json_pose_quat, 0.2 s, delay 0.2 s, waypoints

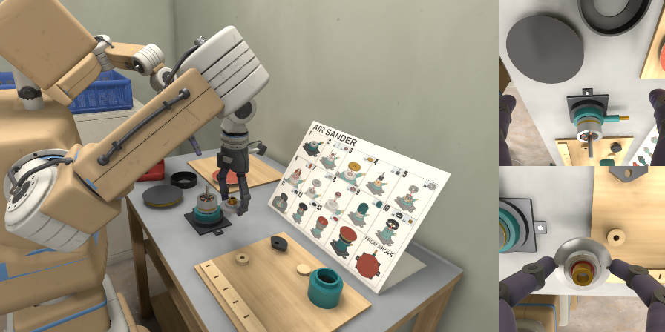R 383 -180 138, 0 0 -100, -2 -100 0, 52, tips 0 -34 146, 0 34 147. L 381 155 136, 0 -34 -94, 100 -1 0, 126, tips 0 75 146, 0 -74 147. Base. Camera 39 -721 524, 53 74 -41, 83 -56 5
{"right": {"position": [0.383, -0.180, 0.138], "rotation": [0.001, -1.000, 0.009, 0.001], "gripper": 0.052, "thumb": [0.000, -0.034, 0.146], "index": [0.000, 0.034, 0.147]}, "left": {"position": [0.381, 0.155, 0.136], "rotation": [0.124, 0.700, 0.693, -0.122], "gripper": 0.126, "thumb": [0.000, 0.075, 0.146], "index": [0.000, -0.074, 0.147]}, "base": [0.000, 0.000, 0.000]}

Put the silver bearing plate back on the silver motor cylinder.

{"right": {"position": [0.391, -0.047, 0.151], "rotation": [0.003, -1.000, 0.007, 0.000], "gripper": 0.037, "thumb": [0.000, -0.022, 0.144], "index": [0.000, 0.017, 0.143]}, "left": {"rotation": [0.124, 0.700, 0.693, -0.123]}}
